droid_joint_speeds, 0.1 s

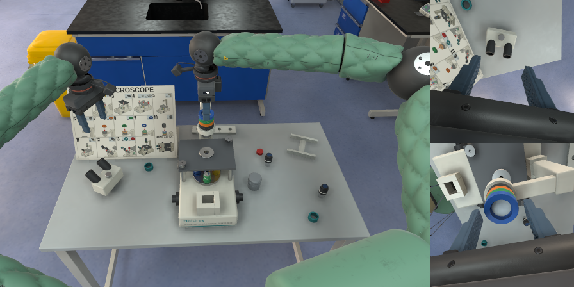R joints 126 8 -107 86 -54 83 -19, 724 183 354, 2 0 -100, 100 0 2, 61. L joints -34 114 48 101 112 -97 -91, 690 525 342, 0 0 -100, -87 49 0, 61. Torso joints 580. Camera -24 206 950, 71 -5 -71, -6 -100 2

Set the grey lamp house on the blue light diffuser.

[0.09, 0.16, -0.01, 0.14, 0.04, 0.04, 0.17, 0.45, 0.00, 0.01, 0.00, 0.00, 0.00, 0.00, 0.00, 0.45, -0.001]
